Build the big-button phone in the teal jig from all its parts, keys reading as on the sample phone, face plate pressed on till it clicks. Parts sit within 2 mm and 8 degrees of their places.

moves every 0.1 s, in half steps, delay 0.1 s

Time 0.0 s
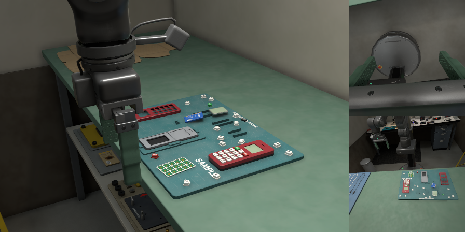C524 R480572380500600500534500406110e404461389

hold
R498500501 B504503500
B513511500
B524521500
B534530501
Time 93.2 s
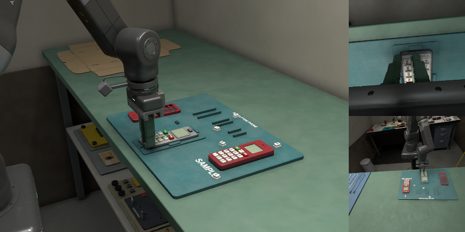C524 R479621486500600499458500591019e443479468

R503482501502508499500
R512488504502524499500
R524496508500548500500
R538498516500574500500
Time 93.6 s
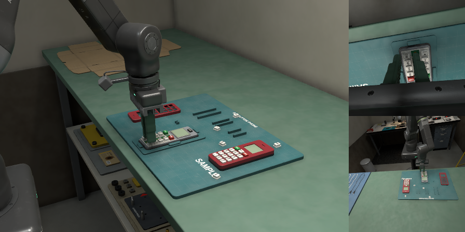C524 R481618487500600500469500595019e442477466

R545498520500592500500
R548498521500596500500
R550500521500598500500
R550498522500598500500
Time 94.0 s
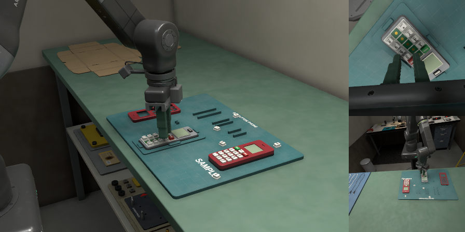C524 R490618492500600500534500594019e446480468

R548498521500598500500
R548498521502598499500
R548500521502598499500
R548498521500598500500
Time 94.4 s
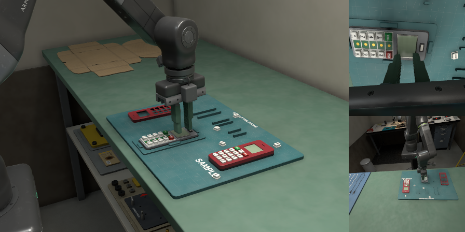C524 R501618497500600500588500547019e452484470

R548498521500598500500
R548498521500598500500
R548500521500598500500
R550502522500598500500
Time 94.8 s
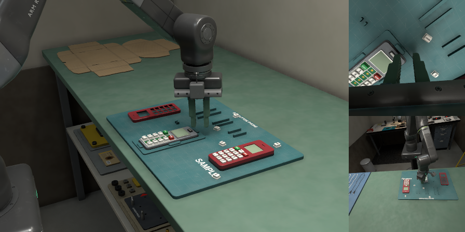C524 R512618502500600500597500477019e457489472

R543504519500584500500
R530506513500560500500
R515512505499536498500
R504520501
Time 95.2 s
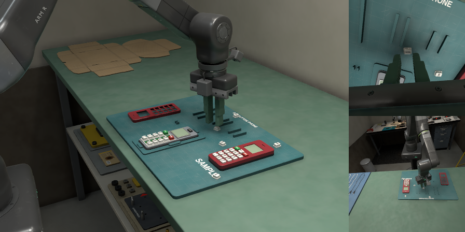C524 R520619505500600500572500430019e462494474

R500518500
R499508498502500499500
R499500498
hold
